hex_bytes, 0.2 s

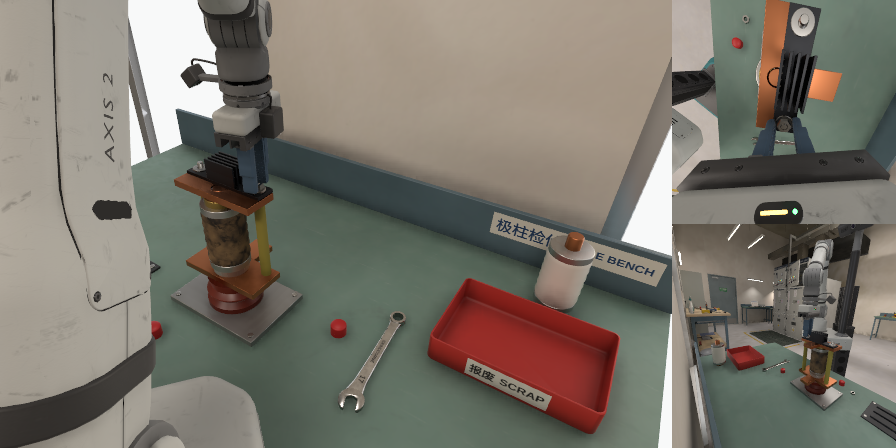R -119 332 607, 0 100 -1, 33 0 94, 24. Base. Camera 594, 0 56 83, 100 0 0

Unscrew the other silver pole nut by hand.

8008008007FB7FAD20C80800800800
